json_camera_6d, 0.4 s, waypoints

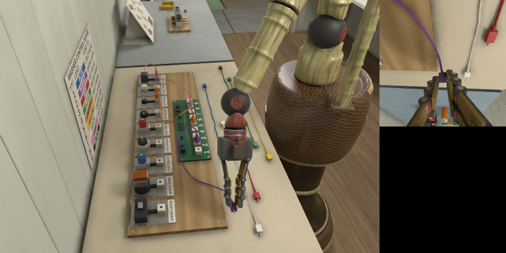R 127 209 908, 0 100 10, 99 -1 12, 16. Base. Camera 807, -1 -79 -62
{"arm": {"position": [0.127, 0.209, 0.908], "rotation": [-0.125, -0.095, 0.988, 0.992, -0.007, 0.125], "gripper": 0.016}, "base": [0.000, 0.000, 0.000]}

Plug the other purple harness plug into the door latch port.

{"arm": {"position": [0.090, 0.167, 0.877], "rotation": [-0.495, -0.277, 0.823, 0.864, -0.054, 0.501], "gripper": 0.000}, "base": [0.000, 0.000, 0.000]}
